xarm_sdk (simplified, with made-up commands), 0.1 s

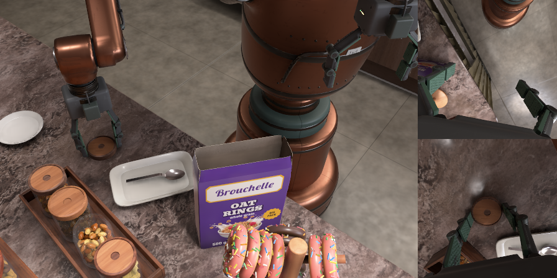R 367 -630 24, 0 0 -100, -26 97 0, 73. L 506 -67 269, 0 0 -100, 0 100 0, 138. Camera 1088 -459 783, -67 10 -73, 14 99 0
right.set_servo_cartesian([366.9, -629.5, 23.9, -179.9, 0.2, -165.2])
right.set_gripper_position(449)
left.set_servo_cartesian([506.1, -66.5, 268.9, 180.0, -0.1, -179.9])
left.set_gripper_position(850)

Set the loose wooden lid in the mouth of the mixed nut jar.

right.set_servo_cartesian([369.3, -629.2, 41.9, -180.0, 0.2, -163.9])
right.set_gripper_position(357)
